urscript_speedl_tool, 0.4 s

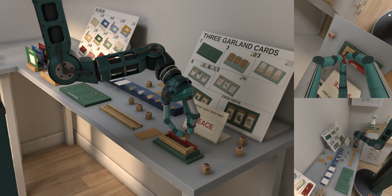R 118 476 909, 24 92 -32, -56 40 73, 14, tips 0 -10 148, 16 9 151, -16 9 151. Base. Camera 1406, 0 38 92, 100 0 0

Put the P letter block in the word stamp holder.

speedl(in_tool([0.002, 0.004, 0.026, 0.00, 0.00, 0.00]), a=5)
rq_move(254)
set_thumb([0.000, 0.000, 0.000])
set_index([0.000, 0.000, 0.000])
set_middle([0.000, 0.000, 0.000])
set_base([0.000, 0.000, 0.000])
